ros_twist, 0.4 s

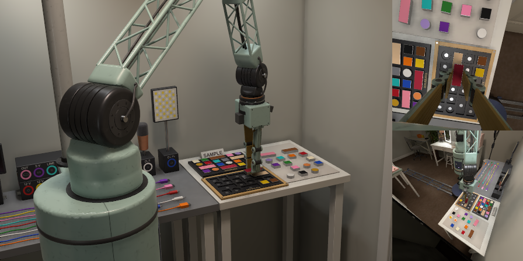R 641 409 61, 1 2 -100, 0 -100 -2, 27. Base. Camera -183 -1168 795, 34 88 -32, 93 -37 -4

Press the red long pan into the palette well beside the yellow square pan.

twist: {linear: {x: -0.085, y: -0.126, z: -0.005}, angular: {x: 0.00, y: 0.00, z: -0.02}}
gripper: {position: 0.018}
cmd_vel: {linear: {x: 0.000, y: 0.000}, angular: {z: 0.000}}
